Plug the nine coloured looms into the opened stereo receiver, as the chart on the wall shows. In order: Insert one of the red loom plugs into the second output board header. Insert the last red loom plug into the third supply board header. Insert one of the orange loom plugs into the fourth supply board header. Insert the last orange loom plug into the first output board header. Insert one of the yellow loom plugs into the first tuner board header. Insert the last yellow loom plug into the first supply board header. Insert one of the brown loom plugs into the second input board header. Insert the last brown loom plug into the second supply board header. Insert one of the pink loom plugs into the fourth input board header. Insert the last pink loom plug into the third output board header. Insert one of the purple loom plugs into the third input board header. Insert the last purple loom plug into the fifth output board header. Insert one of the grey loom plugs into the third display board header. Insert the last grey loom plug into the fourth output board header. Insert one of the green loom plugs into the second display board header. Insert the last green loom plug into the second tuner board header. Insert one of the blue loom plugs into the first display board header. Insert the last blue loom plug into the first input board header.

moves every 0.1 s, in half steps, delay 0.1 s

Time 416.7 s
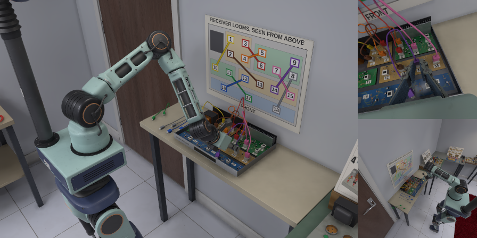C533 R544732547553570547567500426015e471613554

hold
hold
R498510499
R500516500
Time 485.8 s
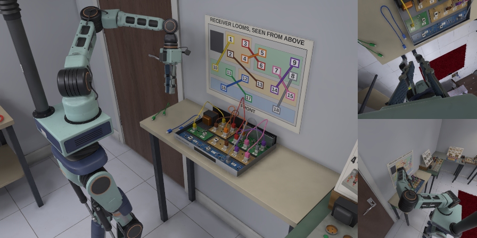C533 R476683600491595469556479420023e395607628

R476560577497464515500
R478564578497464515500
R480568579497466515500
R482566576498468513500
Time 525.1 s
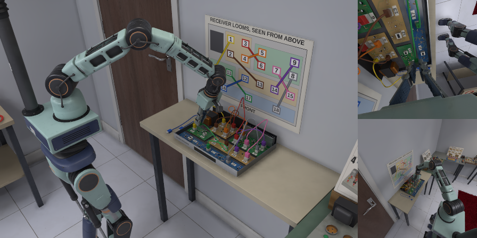C533 R509714578476594525428500431011e456599548

R502496514473500476500
R502494514473502476500
R502494514470502476500
R502496514472500477500
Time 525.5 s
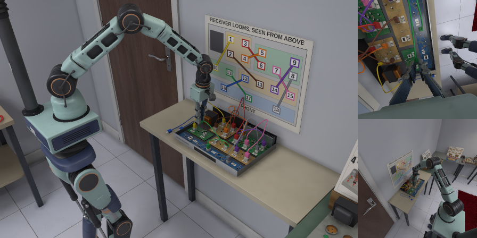C533 R510713581494600506427500432011e449588560

R501496516473500476500
R502496514473500476500
R502494514472500475500
R502494514472502475500
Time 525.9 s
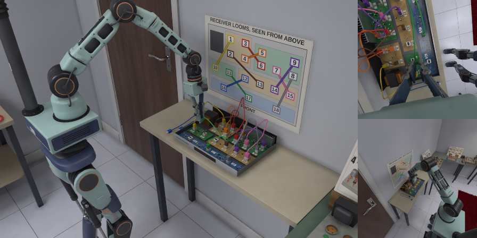C533 R510712584510599489427500432011e440584576

R501494516472502475500
R502496514472500477500
R502496514472500477500e445534601
R502496514472502475500e441544603
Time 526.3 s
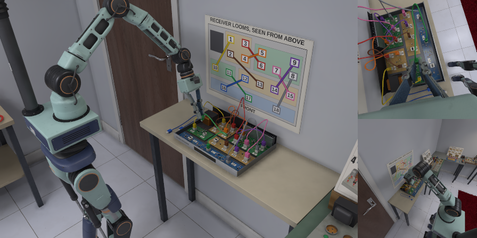C533 R510711587529590467426499433011e431585595

R501498516472502475500e441554598
R502514514473500476500
R502534514476500478500
R501554508483500485500
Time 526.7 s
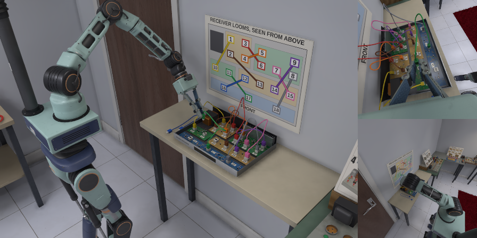C533 R511713591544575451426500433011e419597615

R499566502492500494500
R500560497
R498544499
R499522502
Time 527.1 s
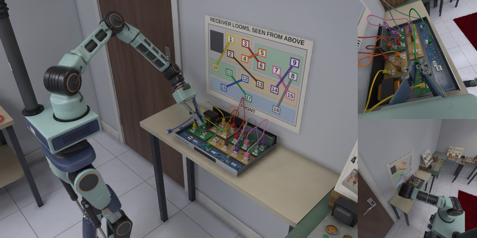C533 R511725591547570447425500433011e417612624

hold
hold
hold
hold
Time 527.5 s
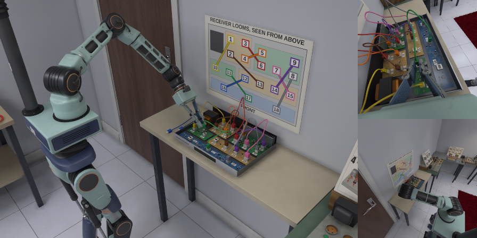C533 R511727592547571447426500433011e417614625

hold
R500506500
R502512501
R503516502
R502514501503500500500
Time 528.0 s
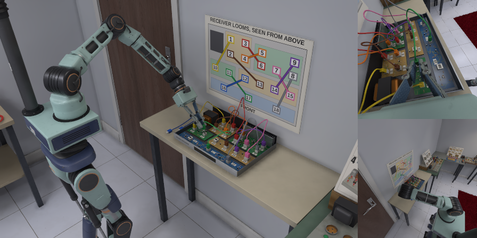C533 R511728592547571447426500433011e418615625

R503512500
R502510497
R503510500
R502510501
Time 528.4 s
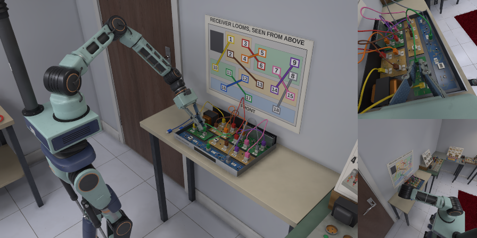C533 R511731591547571448425501433011e419617625

R500510500
R500514500
R500512500
hold
